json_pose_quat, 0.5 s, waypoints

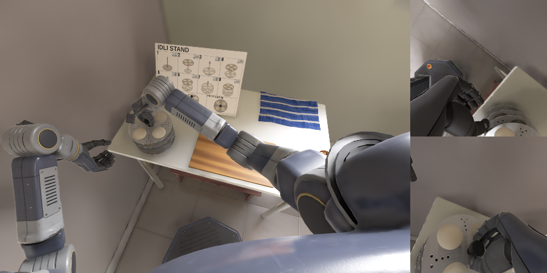R 572 59 154, 0 -1 -100, 80 60 -1, 26, tips 15 26 124, 21 67 126, 4 67 126, -12 62 121, -28 63 109. L 476 208 182, 56 -56 -61, 38 -48 79, 27, tips 15 -26 125, 21 -68 125, 4 -67 125, -12 -68 122, -28 -70 109. Base. Camera 99 -21 710, 50 -17 -85, -32 -95 0
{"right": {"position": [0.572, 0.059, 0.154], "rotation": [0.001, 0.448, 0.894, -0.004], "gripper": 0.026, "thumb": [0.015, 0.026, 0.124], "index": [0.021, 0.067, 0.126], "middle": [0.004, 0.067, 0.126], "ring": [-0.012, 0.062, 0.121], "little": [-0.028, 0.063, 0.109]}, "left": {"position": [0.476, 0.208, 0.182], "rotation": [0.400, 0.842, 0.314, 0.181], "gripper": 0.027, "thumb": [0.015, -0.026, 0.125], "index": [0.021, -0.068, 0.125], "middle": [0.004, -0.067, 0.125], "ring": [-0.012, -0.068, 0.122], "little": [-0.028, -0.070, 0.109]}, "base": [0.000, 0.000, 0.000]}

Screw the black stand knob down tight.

{"right": {"position": [0.576, 0.060, 0.154], "rotation": [0.003, 0.847, 0.532, -0.001], "gripper": 0.009, "thumb": [0.016, 0.040, 0.120], "index": [0.021, 0.058, 0.123], "middle": [0.004, 0.062, 0.124], "ring": [-0.012, 0.060, 0.121], "little": [-0.028, 0.061, 0.109]}, "left": {"position": [0.476, 0.208, 0.181], "rotation": [0.401, 0.844, 0.310, 0.178], "gripper": 0.026, "index": [0.021, -0.066, 0.125], "ring": [-0.012, -0.067, 0.121], "little": [-0.028, -0.069, 0.109]}, "base": [0.000, 0.001, 0.000]}
